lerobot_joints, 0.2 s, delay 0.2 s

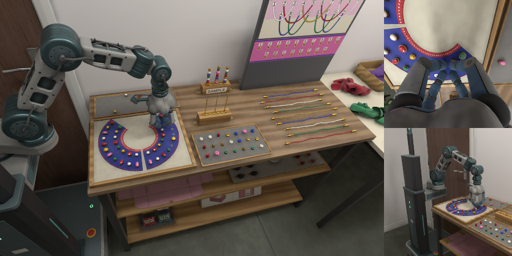R joints 107 -24 31 90 0 58 -35, 63 -586 60, 0 -1 -100, 67 -74 1, 14, tips 0 -17 157, 16 0 157, 0 17 156, -16 0 156. Torso joints 541. Base. Camera -612 -480 787, 63 -23 -74, -26 -96 7
{"j1.pos": 107.1, "j2.pos": -23.9, "j3.pos": 31.0, "j4.pos": 90.2, "j5.pos": -0.2, "j6.pos": 58.5, "j7.pos": -34.8, "grip.pos": 9, "thumb_x.pos": 0.0, "thumb_y.pos": -16.8, "thumb_z.pos": 156.8, "index_x.pos": 16.4, "index_y.pos": 0.0, "index_z.pos": 157.0, "middle_x.pos": 0.0, "middle_y.pos": 16.6, "middle_z.pos": 156.3, "ring_x.pos": -16.2, "ring_y.pos": 0.0, "ring_z.pos": 156.4, "t1.pos": 541.2, "forward.pos": 0.0, "left.pos": 0.0, "turn_left.pos": 0.0}

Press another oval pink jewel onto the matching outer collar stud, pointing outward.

{"j1.pos": 96.9, "j2.pos": -22.2, "j3.pos": 32.5, "j4.pos": 87.6, "j5.pos": 0.0, "j6.pos": 59.4, "j7.pos": -13.8, "grip.pos": 14, "thumb_x.pos": 0.0, "thumb_y.pos": -20.8, "thumb_z.pos": 157.7, "index_x.pos": 20.4, "index_y.pos": 0.0, "index_z.pos": 158.0, "middle_x.pos": 0.0, "middle_y.pos": 20.6, "middle_z.pos": 157.3, "ring_x.pos": -20.3, "ring_y.pos": 0.0, "ring_z.pos": 157.4, "t1.pos": 541.4, "forward.pos": 0.0, "left.pos": 0.0, "turn_left.pos": 0.0}
